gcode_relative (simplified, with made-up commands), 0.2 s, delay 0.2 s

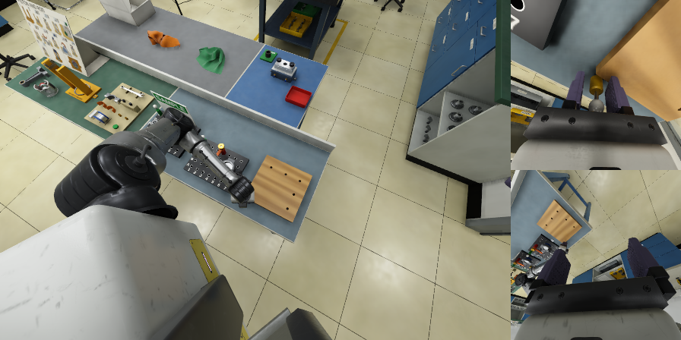R 555 -146 565, 0 0 -100, 0 -100 0, 94. L 231 206 14, 0 0 -100, 85 -52 0, 36. Base. Head 57 69. Camera 190 47 793, 19 30 -93, 84 -54 0

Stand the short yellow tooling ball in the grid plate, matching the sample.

T2 G91 G1 X0.0 Y0.0 Z0.0 A0.0 B0.0 C0.0 S0.1
